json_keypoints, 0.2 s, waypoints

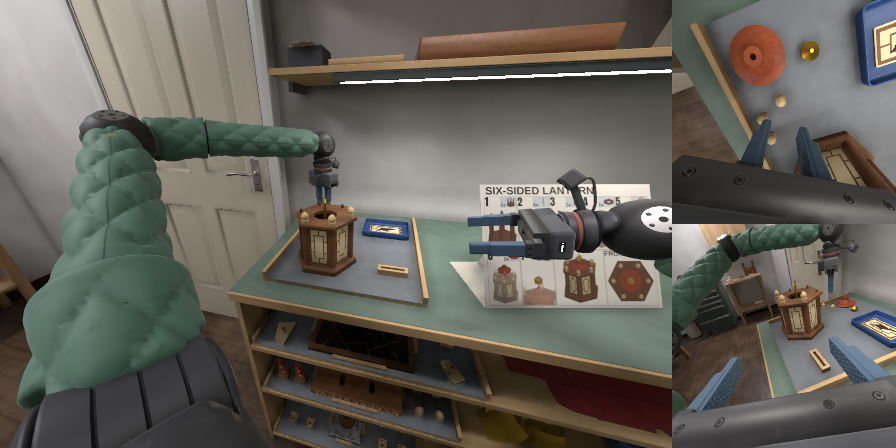R 583 149 217, -30 92 -26, 95 31 0, 110. L 649 659 126, -1 0 -100, -1 -100 1, 33. Base. Camera 125 69 420, 64 64 -43, 71 -71 0
{"right": {"points": [619.4, 38.6, 247.6, 521.4, 128.4, 217.1, 644.5, 169.0, 216.6]}, "left": {"points": [650.6, 659.1, 246.1, 648.8, 632.0, 126.2, 649.6, 685.0, 125.9]}, "base": [0.0, 0.0, 0.000]}

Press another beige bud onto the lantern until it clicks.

{"right": {"points": [619.4, 38.2, 247.3, 521.3, 128.1, 216.8, 644.4, 168.7, 216.4]}, "left": {"points": [659.0, 666.1, 197.2, 659.1, 639.3, 77.3, 658.3, 692.3, 77.2]}}
